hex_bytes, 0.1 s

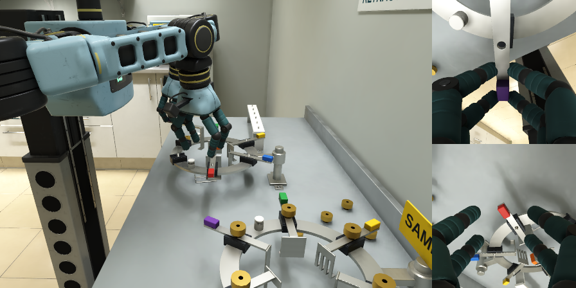R -29 254 602, 8 99 13, -84 0 54, 49, tips 19 -32 131, 19 33 131, -19 32 131, -19 -32 131. L -130 285 867, -20 97 13, -53 1 -85, 6, tips 19 10 130, 19 -13 131, -19 -12 130, -19 11 130. Base. Camera 452, 0 39 92, 100 0 0

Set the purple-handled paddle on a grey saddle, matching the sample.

8057FD8018008008008FB80080080080080080080080080080080080081280384E800800800FFF800800800800800800800800800800800800800800800
